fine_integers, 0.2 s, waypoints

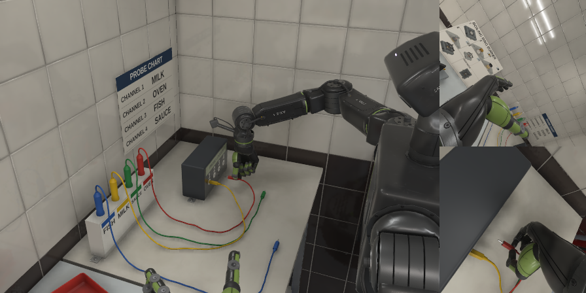R 492 -340 45, 0 56 -83, -4 -83 -56, 0, tips 17 36 106, 19 56 108, 7 45 63, -10 42 57, -22 41 51. L 325 366 378, 56 -82 13, -83 -55 11, 96, tips 15 12 123, 21 -106 124, 4 -106 125, -13 -107 122, -28 -104 102. Base. Camera 147 741 797, 31 -82 -48, -94 -35 1
49229,-33978,4525,-25469,528,217,0,1748,3588,10568,1861,5588,10762,664,4541,6316,-1047,4227,5651,-2197,4137,5099,32500,36627,37766,15281,-6990,16439,9600,1501,1196,12309,2112,-10564,12424,401,-10618,12530,-1256,-10691,12154,-2816,-10436,10223,0,0,0

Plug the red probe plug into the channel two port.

50757,-33987,4408,-25382,203,127,0,2101,5497,9363,2331,3695,9372,666,4495,6354,-1067,4245,5640,-2162,4136,5083,32526,36630,37759,15276,-6984,16437,9600,1499,1195,12310,2112,-10563,12425,401,-10616,12531,-1257,-10692,12153,-2816,-10435,10223,-5,0,-1
